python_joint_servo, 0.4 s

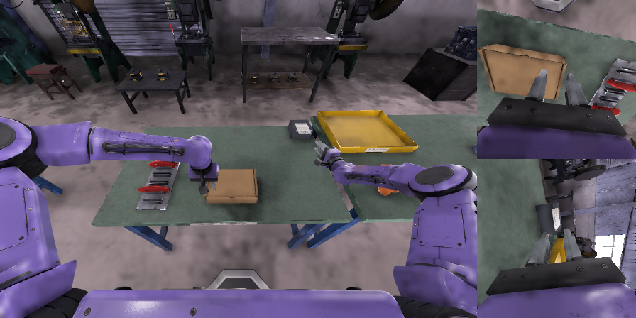R joints 97 44 24 69 -75 49 85, 711 -412 116, 96 18 -19, 19 4 98, 29. L joints 119 34 52 113 -56 -74 90, 446 119 164, 3 0 -100, -1 100 0, 38. Torso joints 816. Base. Head 0 50. Camera 127 0 708, 64 0 -77, 0 -100 0
right.servo_j([1.686, 0.759, 0.413, 1.206, -1.314, 0.847, 1.479])
right.gripper.move(0.029)
left.servo_j([2.071, 0.590, 0.916, 1.980, -0.973, -1.283, 1.566])
left.gripper.move(0.038)
torso.move(0.816)
base.move(0.000, 0.000, 0.000)
head.move(0.002, 0.873)

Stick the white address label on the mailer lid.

right.servo_j([1.658, 0.735, 0.418, 1.159, -1.316, 0.837, 1.513])
left.servo_j([2.055, 0.581, 0.918, 1.950, -0.964, -1.286, 1.546])
base.move(0.036, 0.000, -0.001)
head.move(0.004, 0.873)
